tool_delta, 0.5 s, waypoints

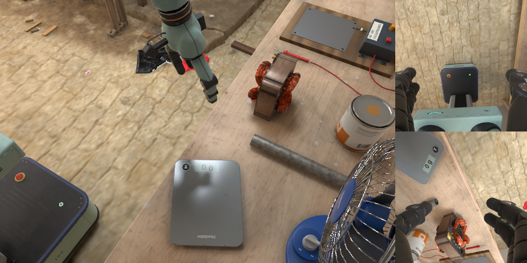R -4 527 506, 20 98 5, -50 6 87, 95, tips 0 -63 177, 15 54 178, -15 54 178. L -521 507 869, 0 100 0, 86 0 -51, 152, tips 0 92 177, 15 -91 178, -15 -91 178. Camera 734, 0 83 56, 100 0 0

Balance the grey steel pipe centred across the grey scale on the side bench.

R450427531509483541464t500517497i500481484m500481484 L500500500
